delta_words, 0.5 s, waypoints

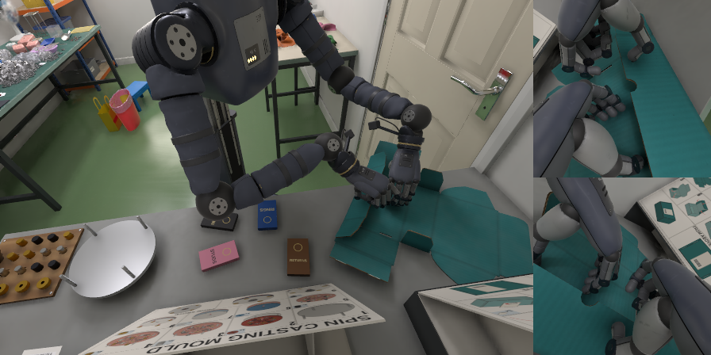R 258 591 450, 22 97 -14, 83 -26 -50, 27, tips 15 18 106, 16 76 107, 6 43 74, -10 41 66, -21 39 59. L 321 617 511, 1 100 -1, 36 0 93, 63, tips 15 -7 124, 20 -86 125, 4 -86 125, -12 -87 122, -28 -88 109. Base. Camera 634, -6 71 70, 100 9 0

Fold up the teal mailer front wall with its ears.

R left 64 up 2 away 15 tipaway 1 ccw 14 tipleft 3t500500499i500500500m500500500r500500501l500500501 L down 17 away 4 tipleft 1 close 2t499498500i501501500m500500500r500500500l500500500 B500500500
